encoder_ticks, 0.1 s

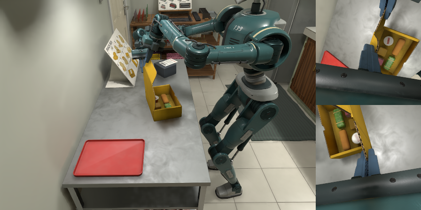R joints 69 26 -57 66 94 -85 -60, 571 -94 964, -5 57 -82, 100 7 -1, 3. L joints 92 11 -79 82 71 -92 -8, 547 -15 1063, 38 -4 -92, -90 -23 -36, 0. Torso joints 401. Base. Camera 550 1046 1533, -4 -81 -58, -100 7 -4
2829,2346,1398,2798,3113,1076,1362,3,3100,2170,1152,2984,2851,1002,1962,0,401,0,0,2048

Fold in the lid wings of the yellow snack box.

2833,2342,1398,2785,3114,1071,1370,0,3074,2185,1140,3040,2839,1002,2002,0,401,0,0,2048
